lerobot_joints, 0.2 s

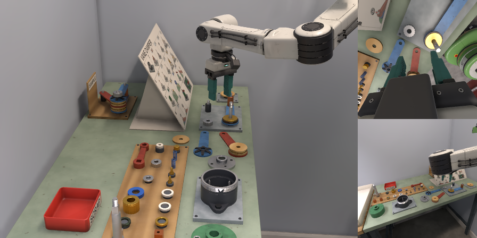R joints -79 79 95 102 -78 -87 11, 727 196 992, 1 1 -100, -57 -82 -1, 53. Torso joints 515. Base. Camera 326 1599 1603, 33 -84 -44, -93 -36 0
{"j1.pos": -79.2, "j2.pos": 79.0, "j3.pos": 95.4, "j4.pos": 101.8, "j5.pos": -77.6, "j6.pos": -86.9, "j7.pos": 11.1, "grip.pos": 57, "t1.pos": 514.8, "forward.pos": 0.0, "left.pos": 0.0, "turn_left.pos": 0.0}

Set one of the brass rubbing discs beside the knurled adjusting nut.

{"j1.pos": -80.0, "j2.pos": 77.5, "j3.pos": 97.3, "j4.pos": 108.4, "j5.pos": -75.8, "j6.pos": -87.1, "j7.pos": 4.9, "grip.pos": 57, "t1.pos": 515.8, "forward.pos": 0.0, "left.pos": 0.0, "turn_left.pos": 0.0}
